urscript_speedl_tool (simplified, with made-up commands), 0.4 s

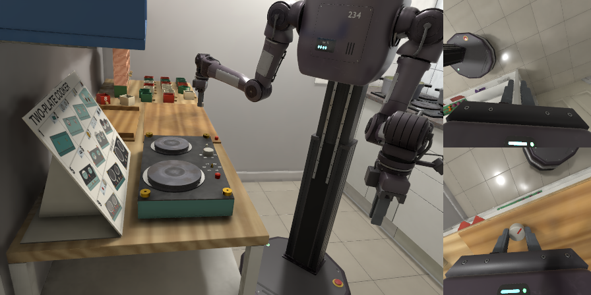R -66 431 1538, 0 100 0, -9 0 -100, 33. L 388 389 586, 0 100 0, -28 0 -96, 15. Base. Camera 496, 4 40 92, 100 -10 0

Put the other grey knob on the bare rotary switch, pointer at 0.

right: speedl(in_tool([0.013, 0.125, -0.099, 0.01, 0.00, -0.83]), a=5)
right: rq_move(207)
left: speedl(in_tool([0.000, -0.001, 0.000, 0.00, 0.00, 0.00]), a=5)
left: rq_move(221)
set_base([0.000, 0.000, 0.000])
